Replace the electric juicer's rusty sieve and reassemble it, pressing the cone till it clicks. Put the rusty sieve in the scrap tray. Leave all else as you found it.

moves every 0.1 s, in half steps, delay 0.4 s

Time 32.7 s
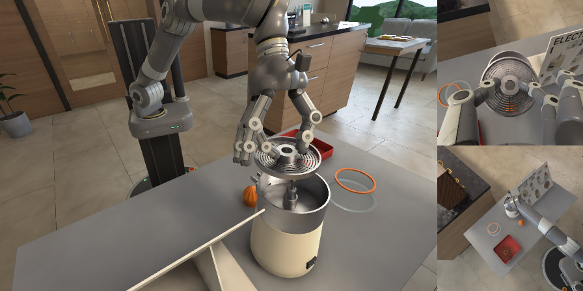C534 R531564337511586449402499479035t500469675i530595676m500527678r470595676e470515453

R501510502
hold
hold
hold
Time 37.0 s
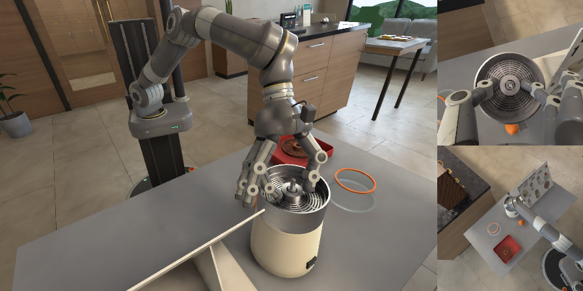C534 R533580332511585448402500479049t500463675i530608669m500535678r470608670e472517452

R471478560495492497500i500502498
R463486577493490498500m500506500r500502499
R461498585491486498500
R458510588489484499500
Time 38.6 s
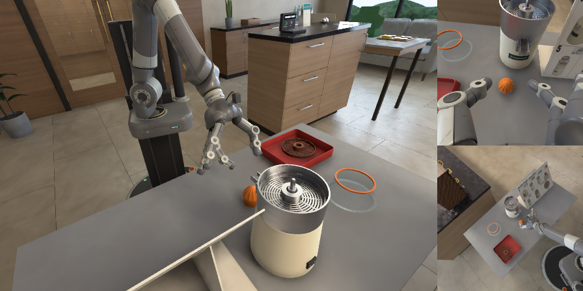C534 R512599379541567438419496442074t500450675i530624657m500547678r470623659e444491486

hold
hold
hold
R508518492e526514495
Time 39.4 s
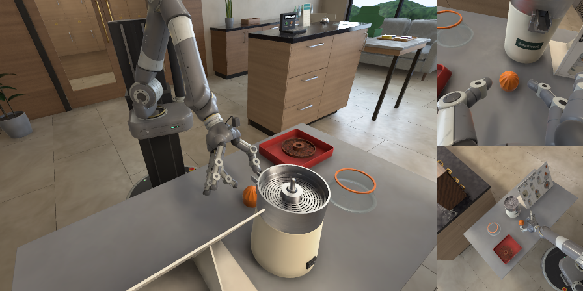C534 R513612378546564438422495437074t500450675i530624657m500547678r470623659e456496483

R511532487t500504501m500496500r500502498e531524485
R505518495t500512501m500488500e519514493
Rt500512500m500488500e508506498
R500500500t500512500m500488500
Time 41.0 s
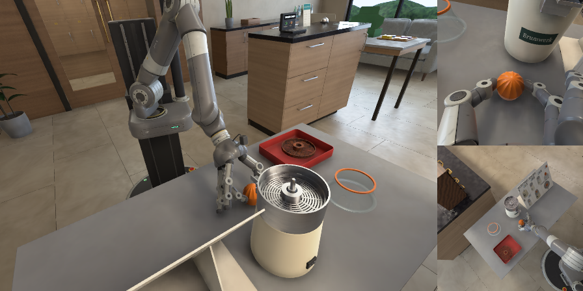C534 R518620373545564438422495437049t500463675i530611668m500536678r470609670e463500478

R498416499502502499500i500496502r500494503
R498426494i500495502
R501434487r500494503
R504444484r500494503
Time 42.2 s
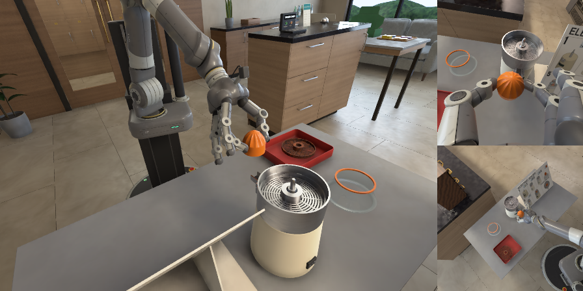C534 R519571365543565437420495440049t500463675i530594676m500536678r470596676e431489478

R534500418
R530508429
R519516455498502499500
R509518481
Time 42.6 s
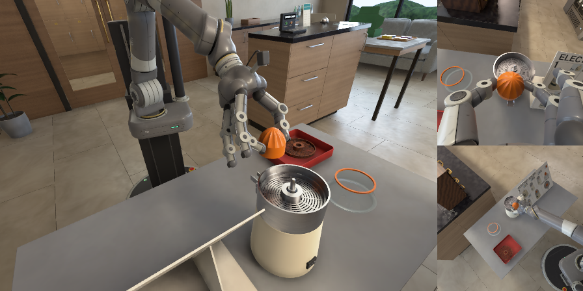C534 R526563346541565436419495442049t500463675i530594676m500536678r470595676e441494465

R503510495
R499502498
hold
hold
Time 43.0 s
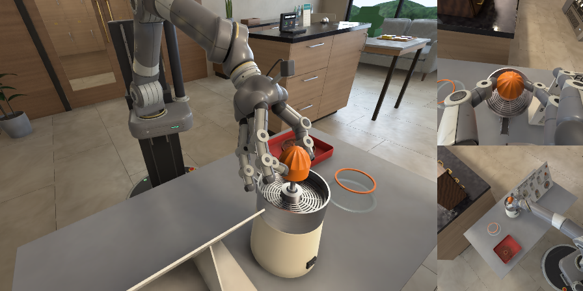C534 R532565333541565436418495443049t500463675i530594676m500536678r470595676e447500456

R500514500
R500526500
R500528500
R501522502
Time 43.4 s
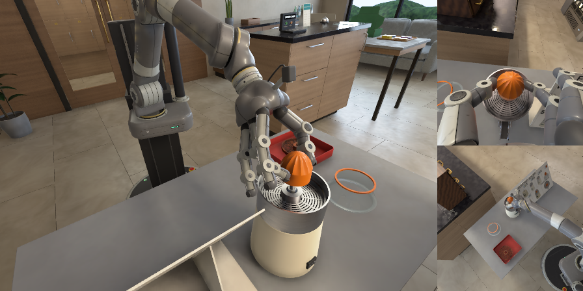C534 R532566333541564435418495443049t500463675i530594676m500536678r470595676e448500456

R500520500
R500520500
R498518501
R500516500
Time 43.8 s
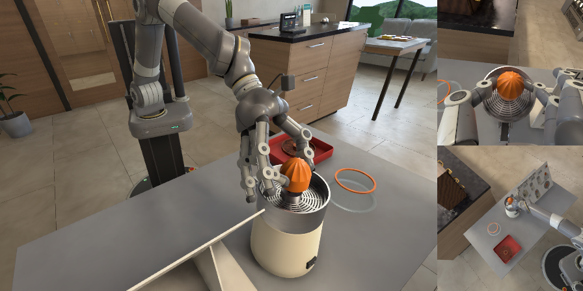C534 R532571333541564435418495443049t500463675i530594676m500536678r470595676e449501455

R500522500
R500528500502500501500
R500530500
R500528500t500523494m500462487
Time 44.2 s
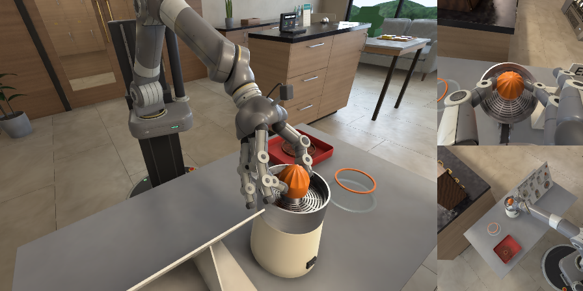C534 R532574333541564435418495443049t500463675i530594676m500536677r470595676e449501455

R500514500t500508498m500486497
R500502500t500499500m500500501
R499500498t500498500m500501500
R499500498t500497500m500502500
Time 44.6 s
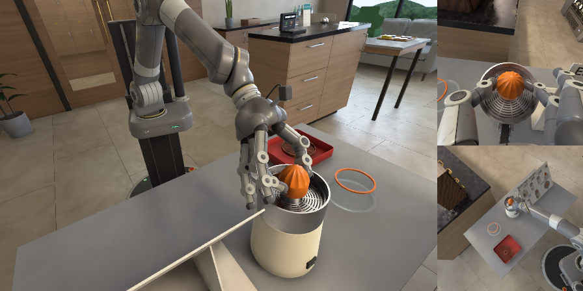C534 R532575333541563434418495443049t500464675i530594676m500536677r470595676e449501455

Rt500496500m500503500
Rt500489500i500514493m500510500r500514492
Ri500520489m500508500r500517491
Rt500493501i500522486r500517490
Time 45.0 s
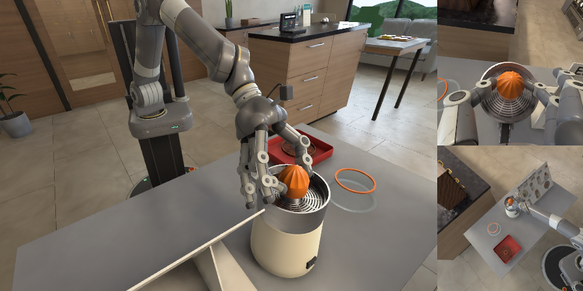C534 R532574333541564435418495443054t500461675i530594676m500539678r470595676e449501455

Ri500516489r500514490
R501496502i500510492r500513490
R496482507i500506495
R492470515t500496500m500504500
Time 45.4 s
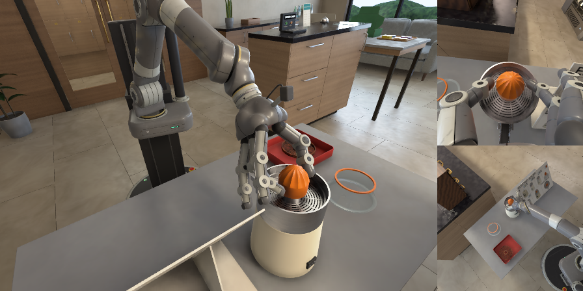C534 R532575333541564435418495443071t500452675i530610668m500547678r470609669e449501455

R495472528t500488500i500502498m500513500r500502498
R503482543t500480500m500520500
R514488565t500478500m500520500r500501499
R521490585m500513500
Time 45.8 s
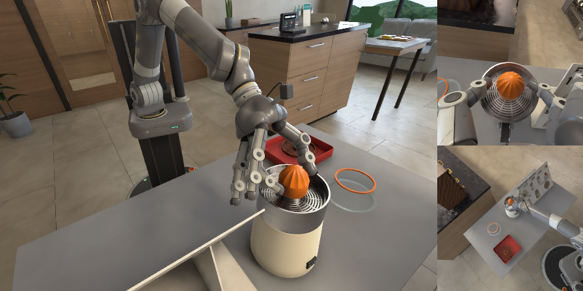C534 R532572334541564435418495443074t500450676i530623658m500547678r470623658e448500457

R530494593500498500500
R536502592
R543510588500498500500t500499500
R552514585498498499500
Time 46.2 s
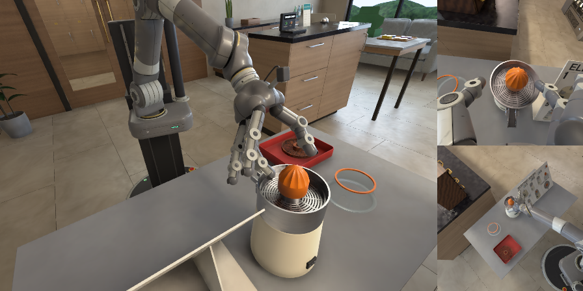C534 R533568346541564435418495443115t500430677i530624657m500569678r470624657e446495467

R559522577498496499500
R565528571499496496500
R570536558499496496500
R575544548497494497500
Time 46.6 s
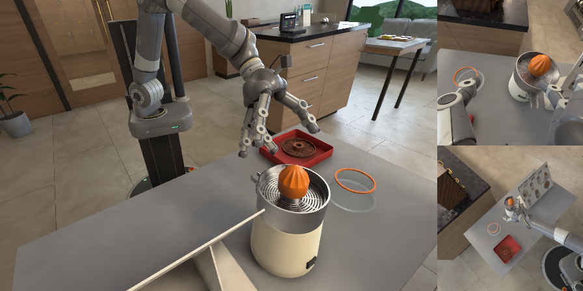C534 R542569366543563435419496442123t500426676i530624657m500572678r470625657e448493479

R579550532496492495500
R581554517496492493500
R578558504496492493500
R573564492496492493500
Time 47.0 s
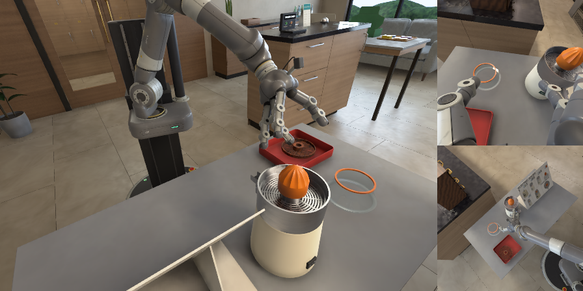C534 R557575381546561436421497439124t500425676i530624657m500572678r470625657e458497486

R563568481496492493500
R551568474496492493500
R533556476
R518540483499498496500
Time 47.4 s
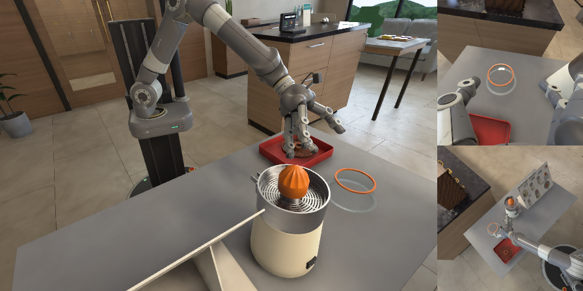C534 R575588384553558437424498435124t500425676i530624657m500572678r470625657e475507487

R508518490
R501506496
hold
hold
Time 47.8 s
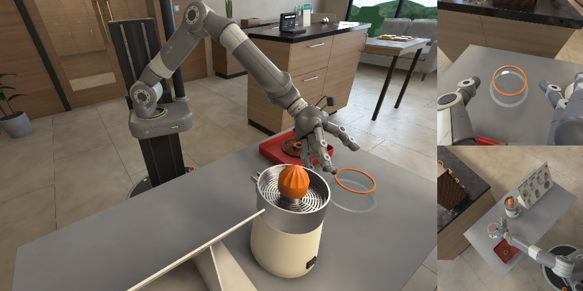C534 R585602379557554438427500432124t500425676i530624657m500572678r470625657e485517483

R508516492
R516534481
R520546476
R521544478498498499500
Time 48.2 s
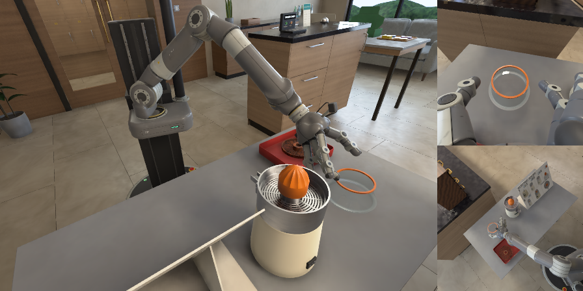C534 R586603378558554439427500432124t500425676i530624657m500572678r470625657e486518483

R518538483
R512532484t500505500m500497500
R506518490t500513500m500489500
R501506498m500489500
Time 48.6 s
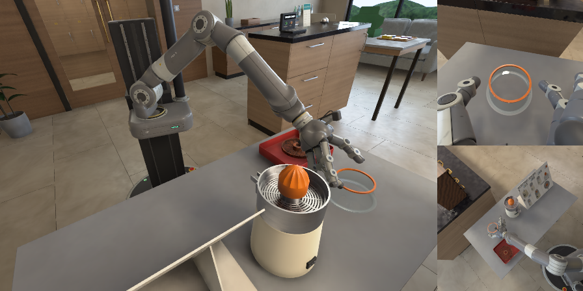C534 R590611374558554439427500431124t500425676i530624657m500572678r470625657e492526479

Rm500489500
Rt500504500m500489500
Rt500499500m500500499
Ri500498502m500493500r500498502
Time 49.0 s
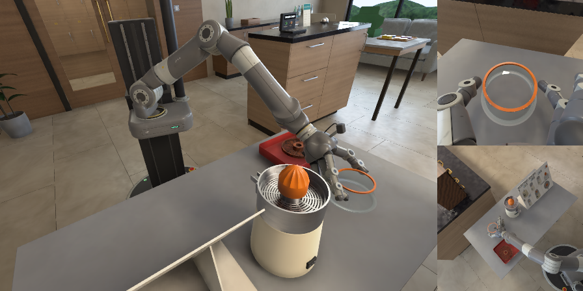C534 R592617372558553439428500431109t500433676i530624657m500565678r470625657e494530477

R500496500t500506501i500493506m500484500r500493506
R500476500t500512501i500493506m500477499r500493506
R501450502i500492506m500481499r500492506
R499420504500502500500t500520499i500492506m500476497r500492506
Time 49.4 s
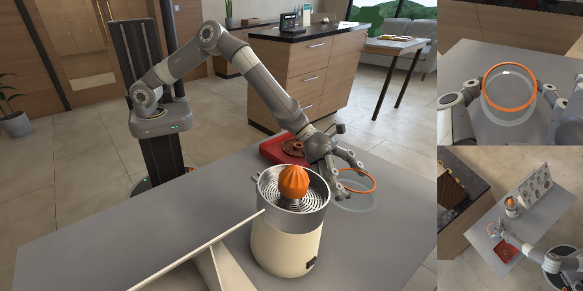C534 R592617372559553439428500431101t500435676i530624657m500560678r470625657e494530477

R499402504i500492506r500492506
R495394505i500492505r500492505
R491394505500502500500t500516499i500492505m500474497r500492505e444446484
R481394497t500516500i500492505r500492505e441448481
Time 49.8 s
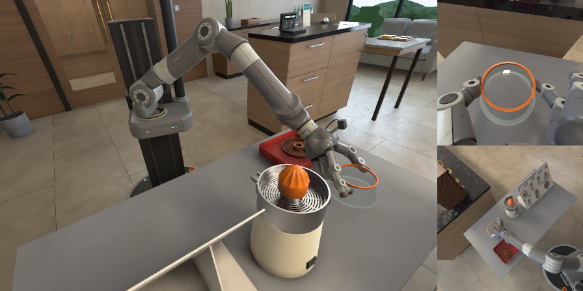C534 R592609372558553438428500431098t500435677i530616664m500556678r470616664e490524477

R467398486502502499500i500492505r500492505
R454408475502502499500i500493504r500492504
R445416467500502500500
R439424461
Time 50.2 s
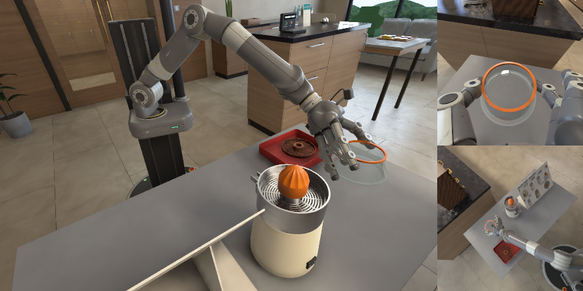C534 R591586373558553437427500432097t500436676i530606671m500557678r470606670e478512474

R433428454r500497501
R430436449502502499500
R427442447
R425448446500502500500
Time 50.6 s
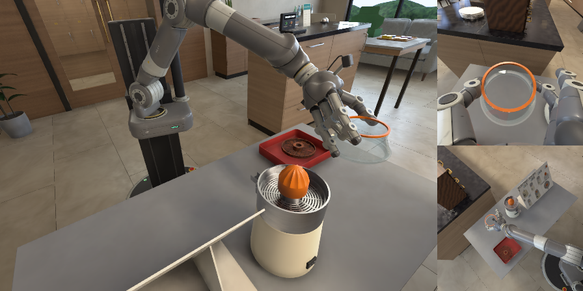C534 R580566367557553436425500433097t500436676i530598675m500556678r470597675e464503469

R420454443
R418466442
R415478438
R415494438500502500500
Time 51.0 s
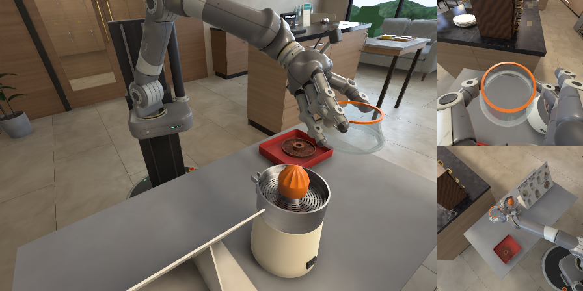C534 R564552356556553436425500434097t500436676i530598675m500556678r470595676e451498464

R418510442
R430536451
R446556461
R471556479
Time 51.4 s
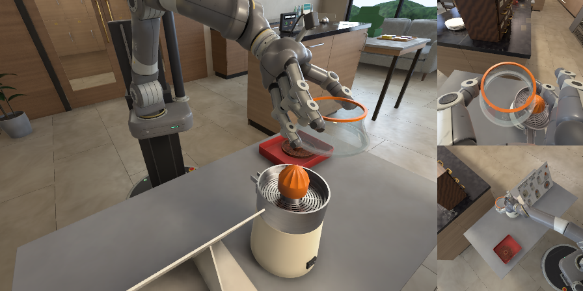C534 R545545342555553435424500435097t500436676i530598675m500556678r470595676e440496459

R490544492
R496526501
R498510501
hold
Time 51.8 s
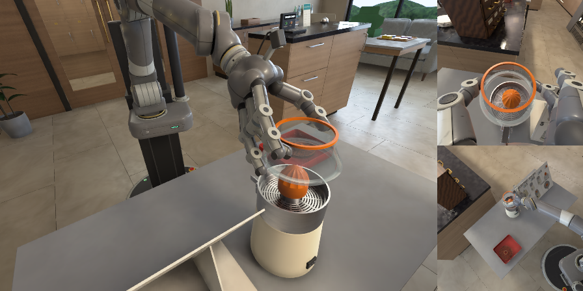C534 R531555333555553435424500436097t500436676i530598675m500556678r470595676e434497453

hold
R502512501
R504522501501500502500
R504524499
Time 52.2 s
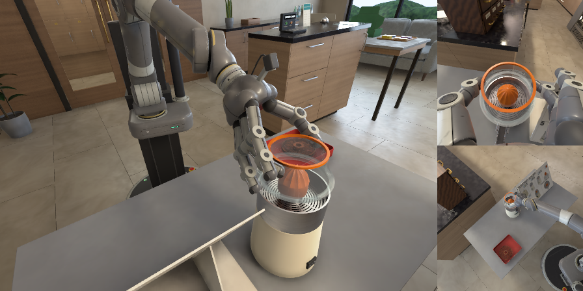C534 R531559332555553435424500435097t500436676i530598675m500556678r470595676e434497452

R502518499
R501516502
R501516502
hold
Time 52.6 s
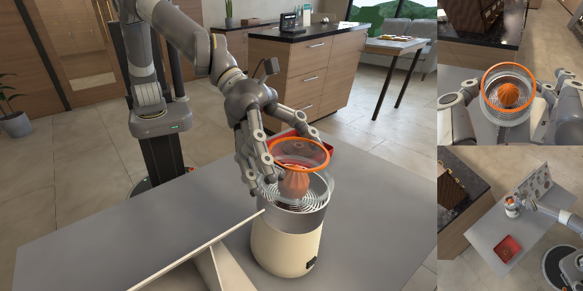C534 R531563332554553435424500435097t500436676i530598675m500556678r470595676e435498451

hold
R500500500
hold
hold
